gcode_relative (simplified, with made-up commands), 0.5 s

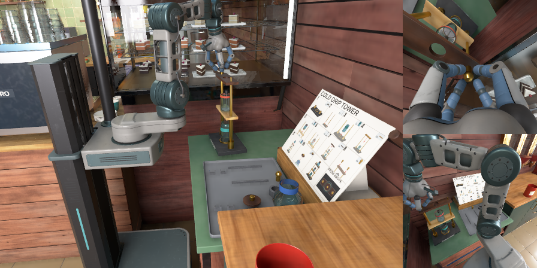R 456 309 379, 17 24 -96, -5 97 24, 30, tips 0 -25 158, 24 0 158, 0 24 158, -25 0 158. Camera 300 -1021 625, 3 91 -41, 100 -6 -4

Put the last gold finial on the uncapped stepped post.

G91 G1 X-2.2 Y-38.4 Z28.8 A-0.6 B-0.4 C-3.5 S33.9
M100 (thumb) 0.0 1.2 -0.2
M100 (ring) 1.2 0.0 -0.2
